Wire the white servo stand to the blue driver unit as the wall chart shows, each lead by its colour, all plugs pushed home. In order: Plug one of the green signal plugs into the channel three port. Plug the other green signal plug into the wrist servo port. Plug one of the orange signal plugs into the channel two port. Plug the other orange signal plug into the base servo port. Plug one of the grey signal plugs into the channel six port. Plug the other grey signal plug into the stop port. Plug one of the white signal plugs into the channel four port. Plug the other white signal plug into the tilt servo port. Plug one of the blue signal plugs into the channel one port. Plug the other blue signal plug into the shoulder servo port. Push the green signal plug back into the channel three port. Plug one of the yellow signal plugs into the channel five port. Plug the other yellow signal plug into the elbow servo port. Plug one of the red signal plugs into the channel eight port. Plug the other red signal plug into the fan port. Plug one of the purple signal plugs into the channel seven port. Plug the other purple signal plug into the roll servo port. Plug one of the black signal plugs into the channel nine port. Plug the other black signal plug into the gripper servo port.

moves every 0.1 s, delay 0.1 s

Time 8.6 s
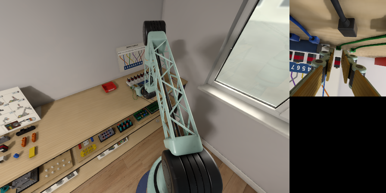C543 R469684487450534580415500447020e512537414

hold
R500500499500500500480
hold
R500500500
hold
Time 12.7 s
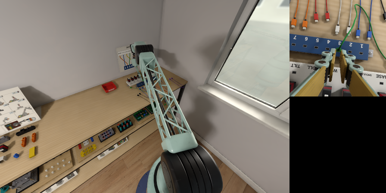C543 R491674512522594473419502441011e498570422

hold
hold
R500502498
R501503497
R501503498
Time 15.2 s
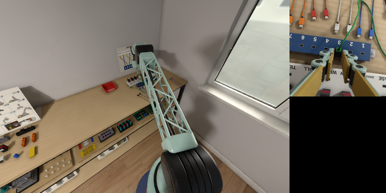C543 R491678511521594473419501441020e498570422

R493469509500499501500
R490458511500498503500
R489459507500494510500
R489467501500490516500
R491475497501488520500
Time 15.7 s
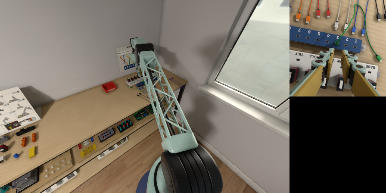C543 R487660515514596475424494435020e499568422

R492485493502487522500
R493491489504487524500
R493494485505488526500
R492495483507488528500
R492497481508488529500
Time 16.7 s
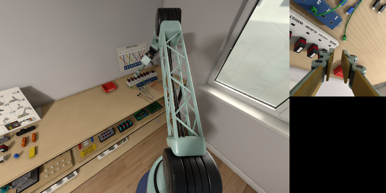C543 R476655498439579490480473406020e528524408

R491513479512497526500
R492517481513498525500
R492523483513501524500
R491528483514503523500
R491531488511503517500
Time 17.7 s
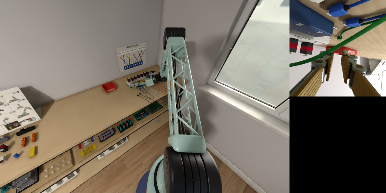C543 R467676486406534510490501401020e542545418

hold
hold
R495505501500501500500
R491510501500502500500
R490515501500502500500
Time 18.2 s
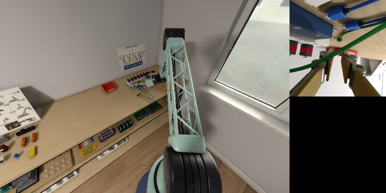C543 R466678486407534511489500401020e542546419

R493515501500502500500
R497513501
R499508500
R500503500500501500500
hold
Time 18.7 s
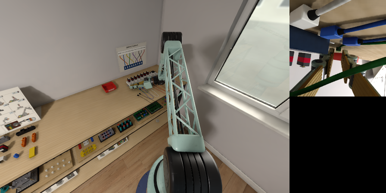C543 R463684486407534512487500401020e539551420

hold
hold
R500500500500500500480
hold
hold
hold
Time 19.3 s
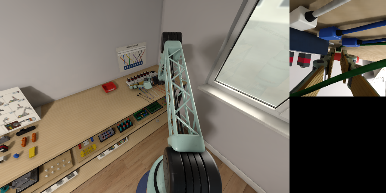C543 R463684486407534513486500401011e539551420

hold
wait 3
R500493500
R501483500
R501468501502498498500
R503458503506494495500
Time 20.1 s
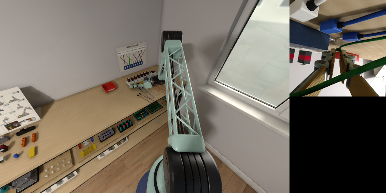C543 R463681486407534514486500401011e540549419

R508456510515484487500
R514461518525476481500
R517471523530471478500
R517481524531470477500
R516489524531470478500
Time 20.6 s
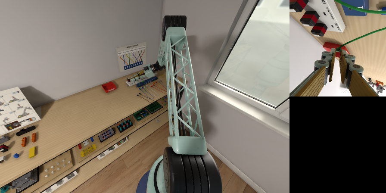C543 R468662492413550502514528405011e538531412

R516494523532470479500
R517497523532469480500
R516499522531468479500
R515502522530468479500
R516505522530467479500
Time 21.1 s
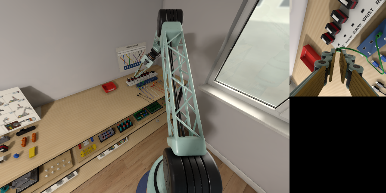C543 R478657505442581497577553465011e529525408

R517507523530467478500
R516510523530467478500
R515515522528468479500
R514520520525472480500
R510526514517481486500
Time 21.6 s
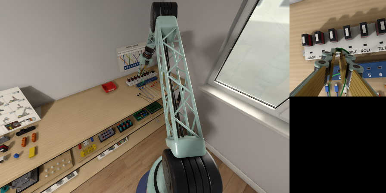C543 R487662517470594516589521541011e521518404

R504528506509491492500
R501524502504497496500
R500515500
R500507499
R500504500
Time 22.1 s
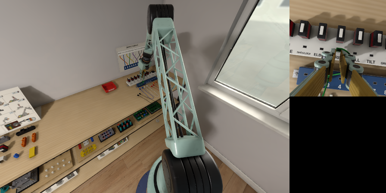C543 R490673520479594527581501559011e517521406

hold
hold
hold
hold
R501502500
R501505500
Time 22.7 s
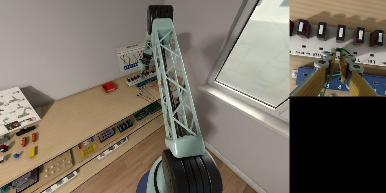C543 R490674520479594527581501559011e517521406

R500505500
R500504500
R500502500
R500504500
R500505500
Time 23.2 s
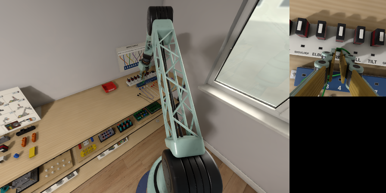C543 R490676520479594527581501559011e517523406

R500507500
R500510500
R500511500
hold
hold
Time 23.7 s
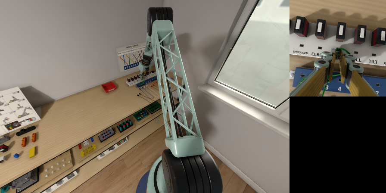C543 R490678521479594528581501559011e518523407

hold
R500504500
R500502500499500500510
R500502500499500500509
hold
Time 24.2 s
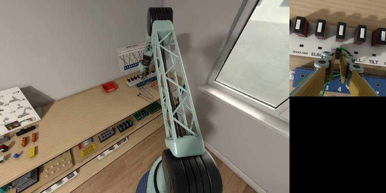C543 R490678521479594527581501559011e518524407

R500501500500500499500
R500500500
R501494498
R503486496
R507471492499501501500
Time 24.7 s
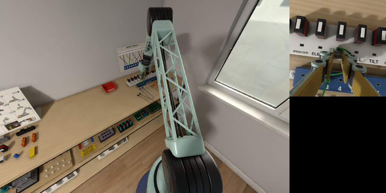C543 R490678520479594527581501559020e517523406

R511460488497504502500
R516455486492512508500
R519459485486521514500
R523472487481529519500
R523485489477533522500
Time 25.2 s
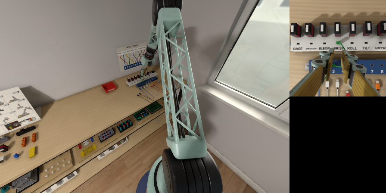C543 R497658514474594523589515543020e525510399

R522494492476535524500
R522497492477535525500
R521498492478535525500
R521500493478536525500
R521500494478536526500
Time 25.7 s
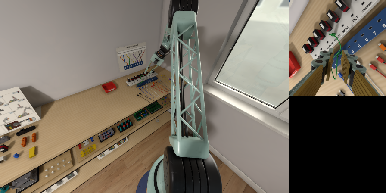C543 R508653509448584513579554470020e544514402

R521500493479536526500
R522503494480536527500
R521505493481536527500
R522507493482536527500
R522510493483536526500
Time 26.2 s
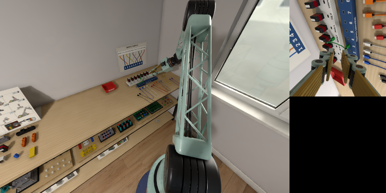C543 R519654505427561529511552416020e563517401

R523514494484535526500
R522517494486534525500
R520523495488532523500
R517530497490531521500
R511535501494523516500
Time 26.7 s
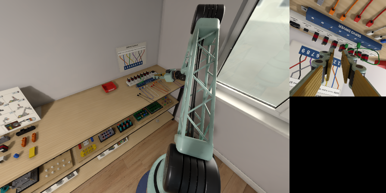C543 R531662502433540562438515423020e573522401

R503532504498512508500
R498524505499504502500
R497515504
R498507501
hold
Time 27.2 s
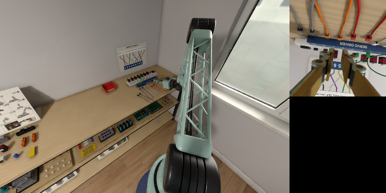C543 R533676503442534574421500438020e573534408

hold
hold
R497505504500500500500
R494509508
R494514508500499500500
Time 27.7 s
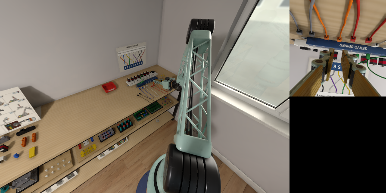C543 R533677503442534574421500438020e573535409

R496514506
R499513503
R499509501
hold
R500501500500500500500
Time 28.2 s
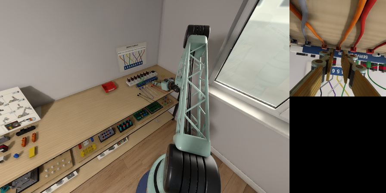C543 R531684506441534573422500437020e572542412

hold
R501500500500500500480
hold
hold
hold
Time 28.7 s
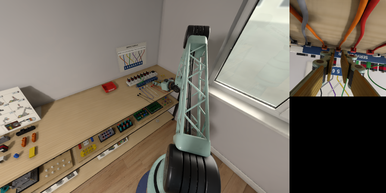C543 R531684506441534573422500437017e572542412

hold
hold
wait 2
R500492500
R499482500499499500500
R497465500494497499500
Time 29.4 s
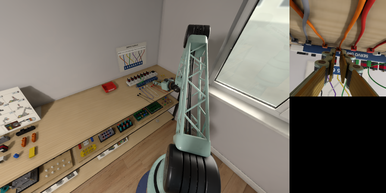C543 R531682506441534573422500437011e572541411

R493455500489494497500
R489461499485492494500
R486475500483491492500
R484483501482491491500
R482484500484493490500
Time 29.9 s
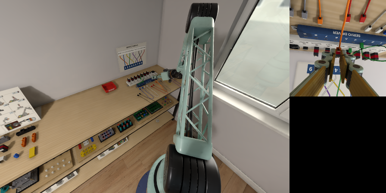C543 R527666506437550559428492431011e566520401

R480486500486495487500
R476489500488495486500
R474490501489496486500
R471492501489495487500
R467496500489494487500
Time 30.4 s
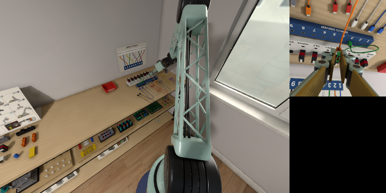C543 R514658506446576535434488426011e551508397

R465500501488494488500
R468501500487495488500
R474504500486497487500
R477505500484498486500
R478506500484499485500
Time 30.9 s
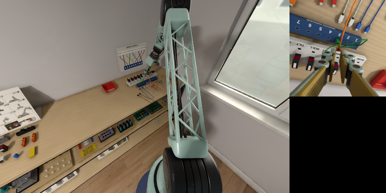C543 R499658507461591513438484423011e533511400

R480509499483502481500
R481511499483504477500
R482511499485506476500
R485512499488507477500
R488513498491506479500
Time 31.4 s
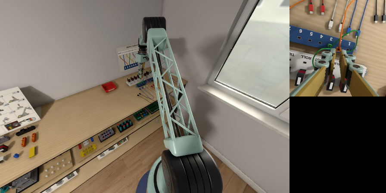C543 R489662507497599483427487433011e511533411

R490519498492505483500
R492526498494505486500
R495528498496504490500
R497523498
R499514498
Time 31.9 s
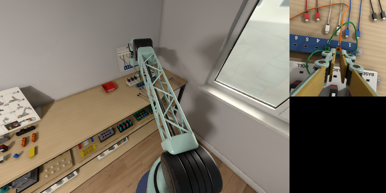C543 R485672507520594473419500441011e496560419

hold
hold
hold
hold
hold
R500503500
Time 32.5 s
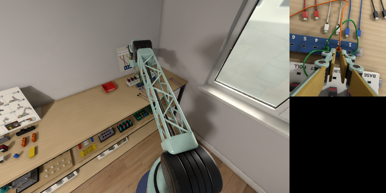C543 R485674507520594473419500441011e495562419

R500505500
R500505500
R500504500
R500503500
R500504500
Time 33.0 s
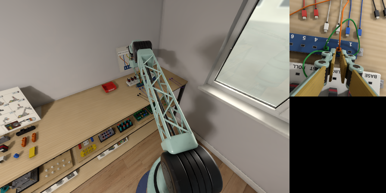C543 R485676507520594473419500441011e495563420

R500506500
R500508500
R500510500
R500511500
hold
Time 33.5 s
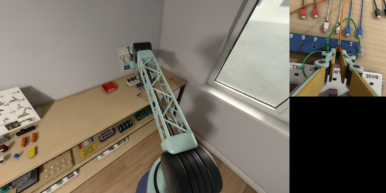C543 R485678507520594472419500441011e495565420

hold
hold
R501504500
R501502500500500501510
R501502500500500501509
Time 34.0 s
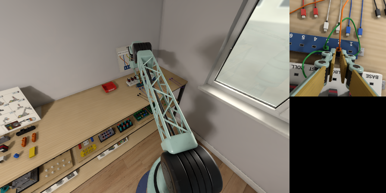C543 R485678507520594472419500441011e495566420

hold
R500499499
R499497500
R498492502
R497484505501499500500
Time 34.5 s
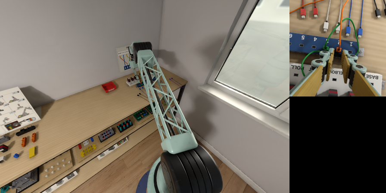C543 R485678507519594472419499441020e495565420

R494469509501497499500
R493457512501493498500
R498457511501480493500
R507463507500465488500
R512475502497456485500
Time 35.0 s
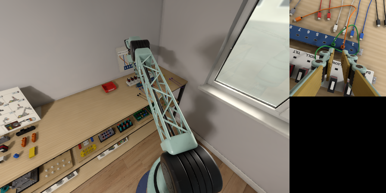C543 R483661511526594477429503430020e491562418

R517486499494453483500
R518494497491452482500
R517496496488452482500
R518496496484454482500
R517497495481456481500
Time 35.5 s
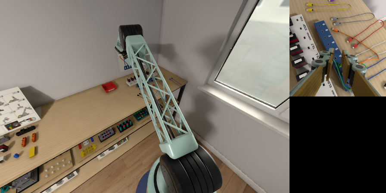C543 R493654511561579505514495401020e480541407

R517499496479458480500
R516499496477459480500
R516500496475460479500
R516499495475462479540
R515500495474463478540
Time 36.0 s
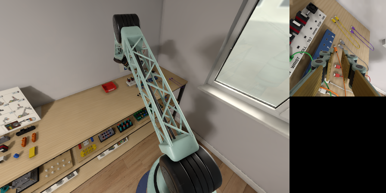C543 R502653509573561529566446448020e476529400

R515501496473465477540
R515501496472466475540
R516502496473467474540
R516502496473467474500
R516503496473468473500
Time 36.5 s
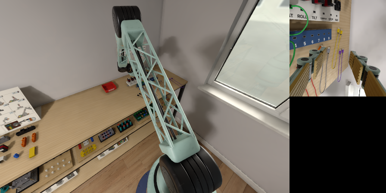C543 R510653507573549548546413519061e478522396

R516504496474469472500
R516506496476470471500
R516506496477469470500
R517507496477469469500
R518509496479469468500
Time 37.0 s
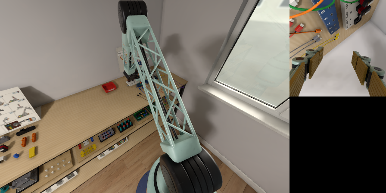C543 R519656504560540569465435567075e485518396

R517513497481469468500
R518517497484470469500
R517519499488472471500
R514525503492479479500
R510529506496487488500
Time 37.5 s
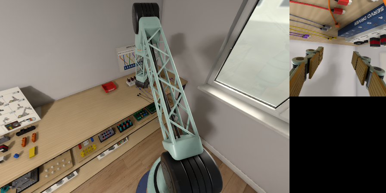C543 R528664503539535585411493544075e500520402

R506524507499494495500
R503514504
R501505502
hold
hold
